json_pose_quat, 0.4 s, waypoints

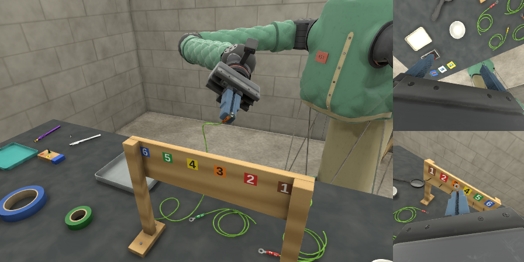R 794 332 279, 57 78 -25, 74 -35 58, 4. L 564 587 312, 0 0 -100, 0 -100 0, 110. Camera 1001 707 477, -31 -82 -48, -92 38 -6
{"right": {"position": [0.794, 0.332, 0.279], "rotation": [0.091, -0.557, -0.563, -0.604], "gripper": 0.004}, "left": {"position": [0.564, 0.587, 0.312], "rotation": [0.001, 1.000, -0.001, -0.001], "gripper": 0.110}}

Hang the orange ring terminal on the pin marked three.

{"right": {"position": [0.802, 0.362, 0.216], "rotation": [0.091, -0.554, -0.554, -0.614], "gripper": 0.000}, "left": {"rotation": [0.000, 1.000, -0.001, 0.000]}}
